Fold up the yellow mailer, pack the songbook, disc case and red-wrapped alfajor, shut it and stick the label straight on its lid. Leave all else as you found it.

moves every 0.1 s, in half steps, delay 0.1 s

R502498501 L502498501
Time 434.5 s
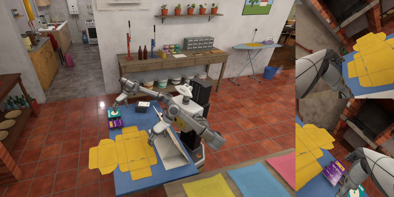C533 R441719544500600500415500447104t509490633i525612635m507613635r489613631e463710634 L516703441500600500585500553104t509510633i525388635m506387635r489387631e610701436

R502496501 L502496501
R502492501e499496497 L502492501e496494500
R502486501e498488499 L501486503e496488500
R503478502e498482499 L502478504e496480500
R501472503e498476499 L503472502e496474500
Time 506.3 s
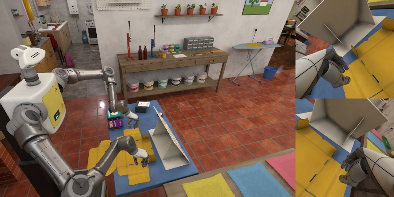C533 R483738416484599494596517521020t516533634i525569636m506569635r489569631e423673334 L463737505483599500404484479020t516468634i525432635m506431635r489431631e408648574

R407532461498514502500 L398532496500486502500e468540514
R407532461500514502500 L400532496500486502500e466544509
R410534461500514502500 L401536498500486502500e465548507
R429544470500510502500 L422546497500490500500e472548500
R460558484 L456558498
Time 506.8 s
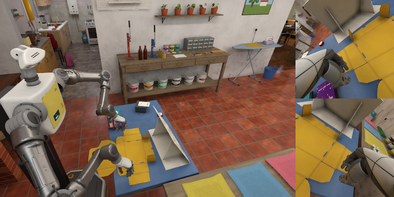C533 R459747405483598496598518509020t516533634i525569636m506569635r489569631e406679324 L437747504483598497407483467020t516468634i525432635m506431635r489431631e399660576

R486554496 L486554500
R496538499 L496538501500500502500
R498518500 L498518500
hold
R496502499 L498500500
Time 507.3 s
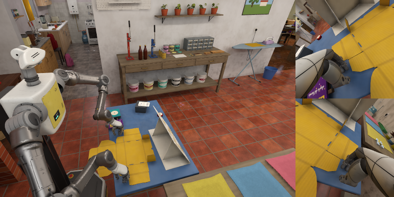C533 R456757404482598496598518508020t516533634i525568635m506569635r489569631e403683325 L433757504483598497408483466020t516468634i525432635m506431635r489431631e397665575

hold
Ri499500500
hold
hold
Li500499501
Ri500501500
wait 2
R500500502498502500500 L508498497
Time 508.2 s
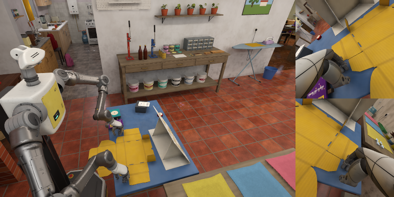C533 R456757404483598496598518508020t516533634i524568635m506569635r489569631e403683325 L433757504483598497408483466020t516468634i525432635m506431635r489431631e397665575

R501500504498504500500 L517498492500502500500
R501500510i501501500 L514498488
R498498514 L506498487
R496498514i501502501e511502510 L502498488
R496498512504500501500 L499498490498500498500
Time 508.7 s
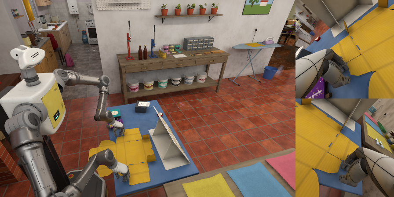C533 R456757407483598495598518506020t516533634i525568635m506569635r489569631e405685327 L436757501483598497407483466020t516468634i525431636m506431635r489431631e399666573

R497496506516502500500i500502501 L499496494487498494500
R496492501530506502500 L496492497473496490500e461494533
R496486499538506503500 L494486499463494487500i502501499e448490543
R496480501540506502500i502500500 L494480497461494487500
R495476505538506501500i502499500 L497476494461496487500
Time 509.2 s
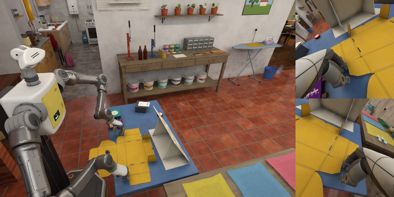C533 R456755407481596519598518506021t516533634i523571636m506569635r489569631e397682320 L436754501491596475408483465021t516468634i523431635m506431635r489431631e389665581

R492476511536504501500i502498500 L497476490465496487500
R494484511526502502500 L497484490477498491500i503501500
Ri503498500
L497502490
Li502500501
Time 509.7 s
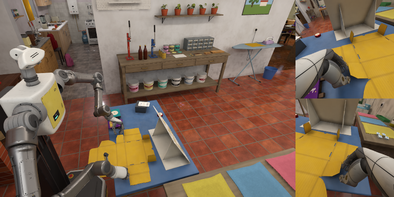C533 R456751407482592536598517505020t516533634i524568635m506569635r489569631e392680316 L437750501499592460408484465020t516468634i525433634m506431635r489431631e380665585

Ri503500500
R486500512504498501500 L495500489496504501500i502498502
R478496515506500501500 L493496489494504499500
R467494520508504501500 L489492488492506499500
R457492522508506501500e474514500 L488492488490510499500i502497501
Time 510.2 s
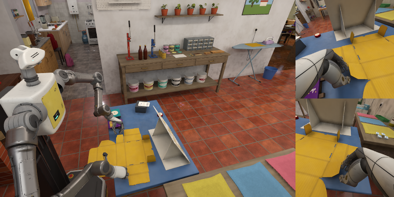C533 R455749408483591538598517504019t516533634i525566635m506569635r489569631e391680315 L437749501499591459407484466019t516468634i525433635m506431635r489431631e380664586

R452494524508508503500i502503501 L487492490492510499500
R459496522508506503500 L488494488494508499500i501497501
R470494524i501504502 L491492481496508501500i501497501
R481490532500494502500i501505502 L496486471498510502500
R487490535495490503500 L501486466504512503500
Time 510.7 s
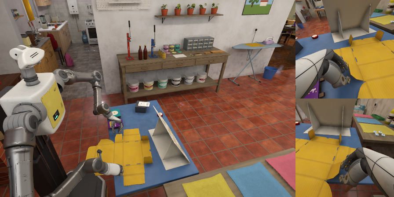C533 R447744413486589543599516500019t516533634i526567635m506569635r489569631e385683315 L435745498498589455405484473021t516468634i526431636m506431635r489431631e378662588

R489494535490484503500i500505502 L500492468509514505500e551488483
R492500531486482502500i500505502 L500496470513518506500i500498501
R492502529486482502500i500505502 L500498472513518506500
R490506527485482504500i500506502 L498502471513518506500
R490508527484482502500i500507502 L498506471515518506500i500498501
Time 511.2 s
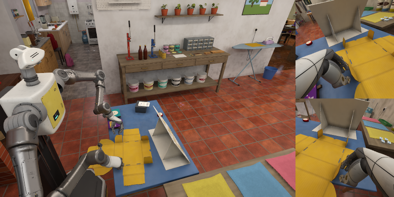C533 R447741420481593532598516511019t516533634i525567635m506569635r489569631e395683319 L437741492491593464402485484020t516468634i526432635m506431635r489431631e389658584

R490512525484484502500 L498510471515518506500
R490514525484484502500 L504502472516516504500i499499500
R490518527480480501500i500507502 L504498472516518502500i499500500
R489522533476476499500i500508502 L505500464520524501500e563488456
R494508542478472495500i500502501 L506506458522528499500e568488447
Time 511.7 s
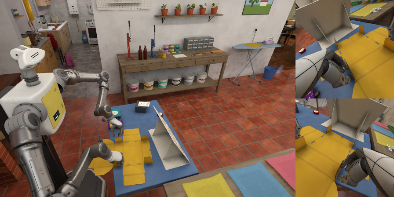C533 R445743426479597514595517525022t516533634i525573636m506569635r489569631e405685328 L437743485483597481401483499021t516467634i524430636m506431635r489431631e403657575

R494510542481472493500 L506512460520528499500i500501499
R495514536485472494500i500499500 L505516464516526498500
R494520531488474496500i500498499e536498533 L504520468512526498500
R496522526490476497500i500497499 L504522474510524497500
R497524520493478495500i500497499 L503524480510522499500
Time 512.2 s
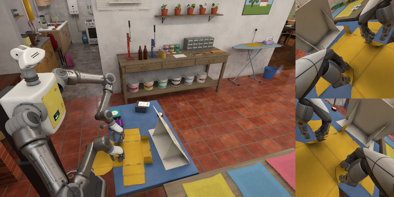C533 R445748435482598495587518545022t516533634i525571636m506569635r489569631e415686338 L439748477483598500404483520020t516467634i524432635m506431635r489431631e414657563

R498526516493480495500 L502524484508520499500i501499500
R496524512493486495500i500498500 L500524488506514497500
R497520510i500499500 L499520492506506497500
R497514506496498497500 L497514495504502499500e510504483
R498508502 L498508498e508500489
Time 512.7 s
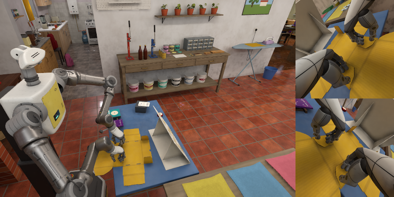C533 R445754438487598488583518553020t516533634i525568636m506569635r489569631e417688343 L439754474484598508406483529020t516467634i525431635m506431635r489431631e418659557

Li500500501
hold
hold
hold
Ri500502500 Lt498514500m500514496r500515495
Lt496523499m499517491r499517493
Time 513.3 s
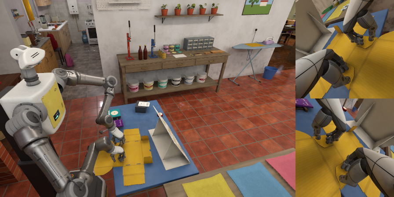C533 R445754438487598488583517553020t516533634i525568635m506569635r489569631e417688343 L440754474484598508406483529021t515470634i525432636m506434635r489435630e418659557

Lm499517491r499517492
Lm500515489r500515490
Ri501502501 Lt499504500m500514488r502514489
Lm500513487r501513489
Lm500512487r501512488
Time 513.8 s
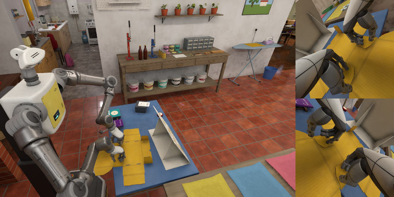C533 R445754438487598488583517553020t516533634i525568635m506569635r489569631e417688343 L440754474484598508406483529028t512491634i525432636m505462616r489462614e418659557

Ri500503501 Lm500510486r502511487
Lm501507488r502510486
Lm500503491r501506488
Lm500501493r500503491
Lm500500494r500501493
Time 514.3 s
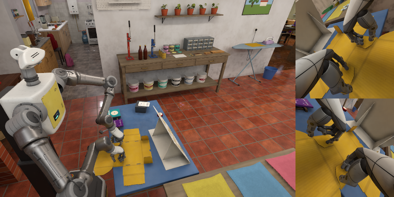C533 R445754438487598488583517553020t516533634i525568635m506569635r489569631e417688343 L440754474484598508406483529023t512491634i525432636m506472598r491475594e418659557

Rt498490500m500492500r500493500 Lm500499494r500500494
Rt496477500m500483492r499483493 Lm500499495r500499494
Rm499483491r499483493 Lm500498495r500499495
Rm499484490r500484491 Lm500498495r500498495
Rm500486489r501485490 Lm500498495r500498495
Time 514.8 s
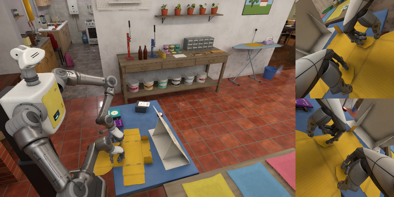C533 R445754438487598488583517553032t512511634i525568635m505550626r488550624e417688343 L440754474484598508406483529024t512491634i525432636m506470588r491474584e418659557

Rm501486488r502486489 Lm500498495r500498495
Rm500487487r502487488 Lm500498495r500498495
Rm500489487r502488487 Lm500498495r500498495
Rm500492488r502490487 Lm500497495r499498495
Rm500496491r501492488 Lm500497495r499497496
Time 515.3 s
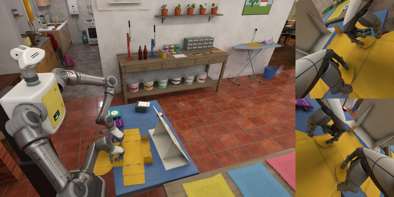C533 R445754438487598488583517553023t512510634i525568635m506530605r491528604e417688343 L440754474484598508406483529026t512491634i525432636m506466580r491471576e418659557

Rm500498493r500496491 Lm500497496r499497496
Rm500500494r500498493 Lm500497496r500497496
Rm500500494r500500494 Lm500497496r500497496
R498496498m500501494r500501494 L498494502502498500500m500496496r500497496
R499468490496508499500m500501494r500501495 L497466510504492501500m500496496r500496496
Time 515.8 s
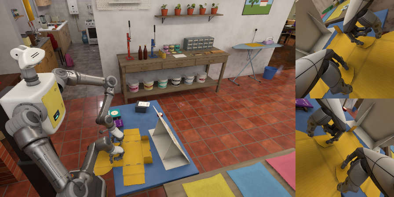C533 R445754437487598488583518553023t512509634i525569636m506528594r491525590e417688343 L439754474484598508406483529029t512491634i525431636m506461573r490465569e418659557

R503436478494518499500m500501495r500501495 L498434518506484499500m500496497r499496496
R504420472492522497500i500501500m500502495r500501494e520472489 L499418524508480499500r499496497e512450514
R507420465492522497500m500502495r500501495 L498422532508478499500m500499499r499497497e510446516
R518436444490524499500m500502495r500502495 L502438557510476499500e498446530
R529458423490526499500m500502495r500502495 L509458580510474501500e482454542
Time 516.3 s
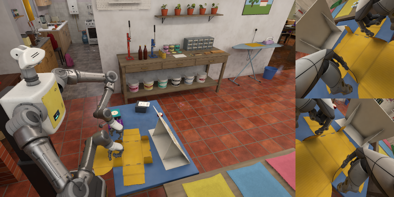C533 R447737428486598485591519536026t512509634i525571636m506531585r491527582e420681338 L440736483483598512402482510031t512491634i525431636m506457569r489460563e419647562

R540478413490526497500m500502495r500502495 L517480593510474501500e471464548
R549496412490524497500m500503495r499502495 L523496598510476499500e467472546
R556514419490522499500m500503495r499503495 L531516595508478499500e471482536
R561528424492520499500m500503496r499503496 L540530588508480499500
R565538428492518497500m500503496r500503496 L545536585508482499500
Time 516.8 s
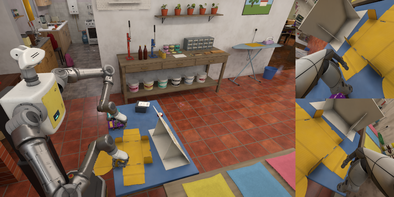C533 R461737406484597480597519514028t512509634i525571636m506536577r490531573e417674328 L447737508480597515402482488031t512491634i525431636m506457569r489460563e411641573

R564540430494518497500m500503496r500503496 L545538583506484499500
R562542434494518497500m500503496r500503496 L541542580506484499500e489506509
R557546441494516497500m500504496r500503496 L538546574506484499500
R536554461496510497500m500504496r499504496 L526554548504490499500
R514560484m500503497r499504497 L509558521
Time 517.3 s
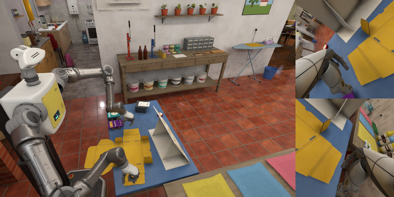C533 R476750390481596478598519499031t512509634i525571636m506542570r490536567e415674327 L457749527477596517405482474031t512491634i525431636m506457569r489460563e408645575

R501546496r499504497e498520514 L499544504
R498526500e501510510 L498526500
R498508502e501504506 L498512500
L498502500500500500500
hold
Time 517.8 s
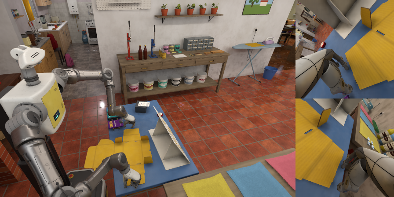C533 R477756390483596478598518499031t512509634i525570635m506543569r489540564e414677328 L458756528478596517405483474031t512491634i525431636m506457569r489460563e407649574

R496504501
hold
R495504503 L496500497
R495502507 L499500496
R494502513 L499500490
R494504517 L500500484
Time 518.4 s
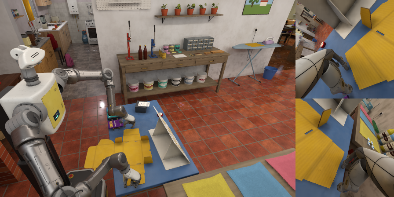C533 R476756391483596478598518499030t512509634i524569635m506543569r489540564e415678329 L458756527478596517405483473031t512491634i525432636m506457569r489460563e408650573

R494504517 L500500484
R494504515502500500500i501503501 L500500486498500500500
R495504507514502500500 L499502494484498496500e488500511
R494504501530504500500 L496502499471494492500
R494504499538506501500 L494500503463494491500
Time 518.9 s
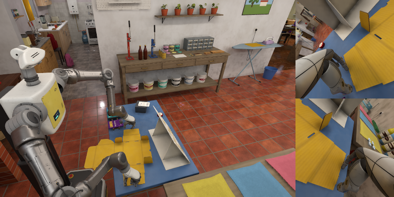C533 R476757393483598488599517499030t512509634i524567635m506543569r489540564e412678327 L458757525480598507405483473030t512491634i524433635m506457569r489460563e405650576

R494504499538506501500 L494500501463494491500
R494502499538504501500 L496500501463494489500
R494502499540504500500 L498500502461494489500
R496502501540506500500e467496473 L496500499461496489500
R496500501538506499500 L496498497461496489500
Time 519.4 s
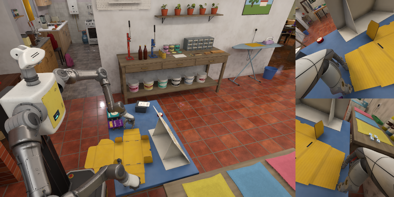C533 R476757392483597519598518499030t512509634i523569635m506543569r489540564e404677320 L458757526489597477406483472031t512491634i524432636m506457569r489460563e392652584

R496494501538506501500 L496490497463496489500e447522519
R494488499534504501500 L495486503469494490500e451516515
R496488499520502499500 L496488501481496493500e471512508
hold
hold
